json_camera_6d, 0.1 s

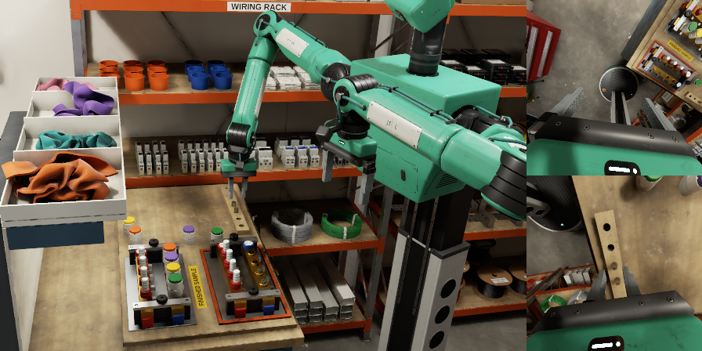R -86 62 2025, -6 90 42, -97 4 -23, 31. L 174 24 1310, -6 90 43, -55 -39 74, 110. Base. Camera 1039, 6 -90 -43
{"right": {"position": [-0.086, 0.062, 2.025], "rotation": [0.228, 0.424, -0.877, -0.972, 0.040, -0.233], "gripper": 0.031}, "left": {"position": [0.174, 0.024, 1.310], "rotation": [-0.830, 0.197, -0.522, -0.555, -0.386, 0.737], "gripper": 0.110}, "base": [0.000, 0.000, 0.000]}

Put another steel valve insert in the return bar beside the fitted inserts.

{"right": {"position": [-0.089, 0.063, 2.038], "rotation": [0.229, 0.424, -0.876, -0.972, 0.042, -0.233], "gripper": 0.031}, "left": {"position": [0.174, 0.024, 1.310], "rotation": [-0.830, 0.196, -0.522, -0.555, -0.387, 0.736], "gripper": 0.110}, "base": [0.000, 0.000, 0.000]}
